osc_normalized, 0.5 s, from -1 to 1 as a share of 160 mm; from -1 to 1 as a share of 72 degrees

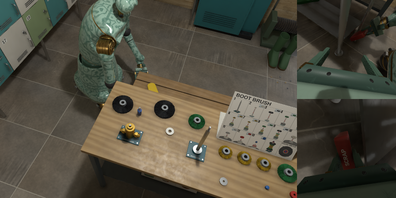R 388 -244 134, 56 -1 -83, 83 -6 56, 34. L 403 71 250, 30 -76 -58, -93 -37 0, 100. Base. Camera 660 -1358 1994, -7 57 -82, 98 21 6

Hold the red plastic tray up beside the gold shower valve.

[-0.214, 0.009, -0.008, 0.002, 0.012, 0.000, 0.55, 0.000, 0.000, 0.000, 0.000, 0.000, 0.000, -0.82, 0.000, 0.000, 0.000]
